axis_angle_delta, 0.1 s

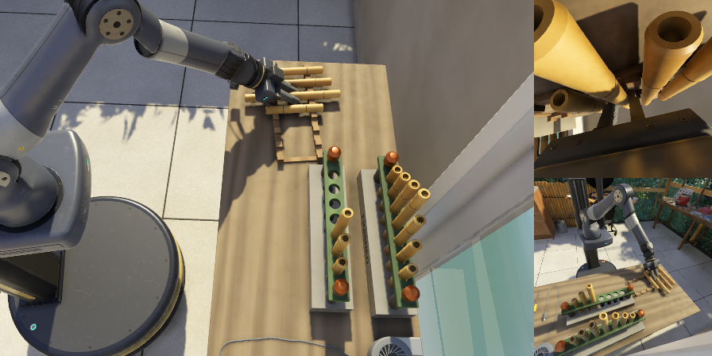R 704 230 21, 76 -5 -64, 7 100 0, 21. Base. Camera 508 -436 903, 9 44 -89, 99 -15 3

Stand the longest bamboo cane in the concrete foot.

position: 0.0 -0.1 0.8; rotation: 0.36 -0.88 0.31 0.1; gripper: 0.0
base: 0.0 0.0 0.0
